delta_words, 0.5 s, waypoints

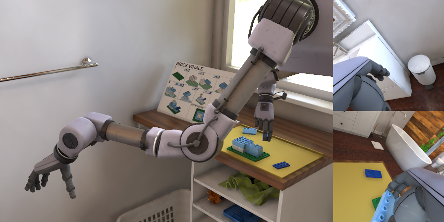R 433 671 1590, 1 100 0, -20 0 -98, 57, tips 15 12 124, 24 84 125, 5 84 125, -12 42 57, -27 39 53. L -311 605 1018, 0 100 0, 89 0 -46, 96, tips 15 12 123, 26 -105 124, 5 -106 125, -16 -106 122, -40 -102 103. Base. Camera 758, 0 34 94, 100 -1 0

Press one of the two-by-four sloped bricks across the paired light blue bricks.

R left 85 away 21 cw 33 close 15t503534492i499482498m500482496r500501499l500500499 L right 0 B500500500
